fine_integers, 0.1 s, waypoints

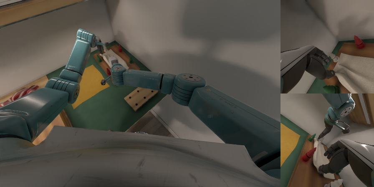R 557 208 73, 41 17 -90, 83 35 44, 36, tips 15 18 126, 21 69 126, 4 69 126. L 707 346 76, 17 6 -98, -93 -33 -18, 30, tips 15 -24 124, 21 -69 125, 4 -69 125. Base. Camera 148 6 539, 45 4 -89, 10 -100 0
55674,20827,7298,15707,23650,5477,3609,1460,1830,12587,2122,6938,12565,397,6941,12558,70726,34563,7584,-24414,17258,-1548,2995,1512,-2426,12447,2115,-6911,12531,387,-6932,12493,0,0,0

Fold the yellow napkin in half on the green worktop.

55524,20938,11290,15086,22729,6978,3110,1451,2349,12463,2118,6925,12561,390,6911,12592,70541,34680,11513,-23457,16585,-2632,2983,1556,-2384,12467,2063,-6943,12570,372,-6907,12478,75,19,-8
